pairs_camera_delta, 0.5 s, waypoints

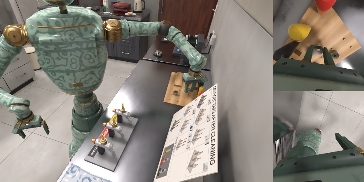R -556 237 877, -3 79 61, -97 13 -20, 110. L 335 -5 1013, -3 79 62, -98 11 -18, 32. Base. Camera 1561, 2 -79 -61

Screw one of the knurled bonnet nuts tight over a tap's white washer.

R: position x=+0 y=+0 z=+0 | L: position x=-136 y=+36 z=-127 rotation rx=+0.8 ry=-18.1 rz=-14.1 grip=-9 | base forward=+0 left=+0 turn_left=+0.0
